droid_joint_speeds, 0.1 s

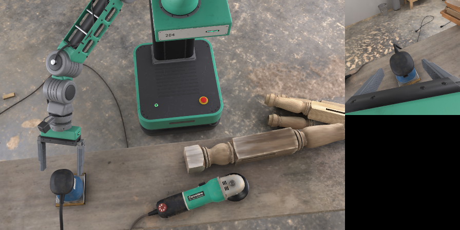R joints 47 37 39 45 -24 16 -17, 661 -452 148, 69 -17 -70, -24 -97 0, 110. Torso joints 497. Camera 1019 -131 1243, -42 4 -91, 11 99 0

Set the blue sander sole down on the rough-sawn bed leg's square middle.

[-0.10, 0.70, -0.32, -0.48, 0.06, 0.08, 0.09, 0.00, 0.001]
